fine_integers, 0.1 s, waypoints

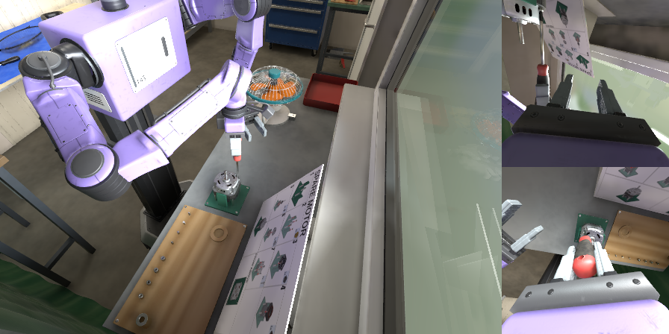R 442 -62 230, 0 0 -100, 51 -86 0, 33. L 445 68 174, 80 -60 -6, 60 80 -1, 46. Base. Camera 721 -513 755, -29 58 -76, 89 46 1
44248,-6209,22972,30273,8254,8,3318,44465,6786,17408,5147,15729,-4956,4623,0,0,0

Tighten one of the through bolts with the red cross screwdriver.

44331,-6301,22962,26329,17098,-110,37,44488,6783,17455,5191,15724,-4935,4623,9,0,-3
